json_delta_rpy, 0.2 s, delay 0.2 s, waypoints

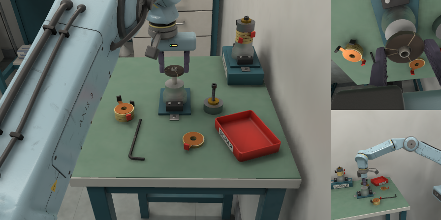R 721 -140 107, -1 0 -100, 1 -100 0, 49. Camera 7 -191 504, 80 6 -60, 5 -100 -4

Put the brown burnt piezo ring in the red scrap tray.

{"arm": {"position": {"x": -66.3, "y": -63.9, "z": 9.0}, "rotation": {"roll": 0.1, "pitch": -0.2, "yaw": 8.0}, "grip": 0.55}}
